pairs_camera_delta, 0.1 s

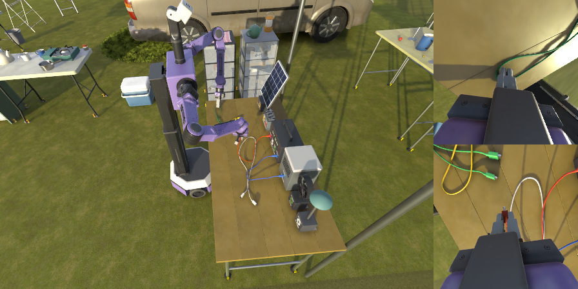R 161 -47 1444, 9 33 94, 99 9 -13, 12. L 13 -327 1797, -8 90 43, -40 37 -84, 2. Base. Camera 1154, -4 -66 -75

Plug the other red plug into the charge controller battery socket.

R: position x=+50 y=-36 z=+13 rotation rx=+0.9 ry=+13.5 rz=+14.7 grip=-12 | L: position x=+0 y=+0 z=+0 grip=+4 | base forward=+0 left=+0 turn_left=+0.0
